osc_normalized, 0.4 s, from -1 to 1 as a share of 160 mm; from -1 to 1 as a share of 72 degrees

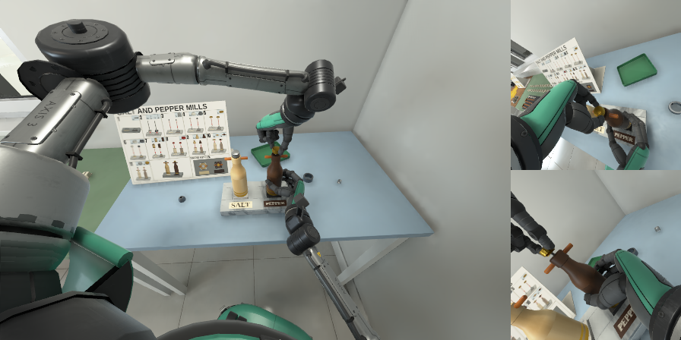R 498 118 112, 49 86 -14, 87 -49 0, 47, tips 15 13 124, 21 75 125, 4 76 125, -12 75 121, -28 90 109. L 501 126 231, 1 -1 -100, -49 -87 0, 10, tips 14 -29 124, 15 -63 125, 7 -45 63, -10 -42 56, -22 -42 51. Base. Head 21 40. Camera 113 31 529, 66 28 -70, 36 -93 -3

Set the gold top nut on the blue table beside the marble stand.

[0.000, 0.000, 0.000, 0.000, 0.000, 0.000, 0.33, 0.000, 0.000, 0.000, 0.000, 0.000, 0.000, 0.000, 0.000, 0.000, 0.000, 0.000, 0.000, 0.000, 0.000, 0.000, 0.000, 0.006, 0.037, 0.000, 0.000, 0.000, 1.00, 0.000, 0.000, 0.000, 0.000, 0.000, 0.000, 0.000, 0.000, 0.000, 0.000, 0.000, 0.000, 0.000, 0.000, 0.000, 0.000, 0.000, 0.000, 0.000, 0.000]
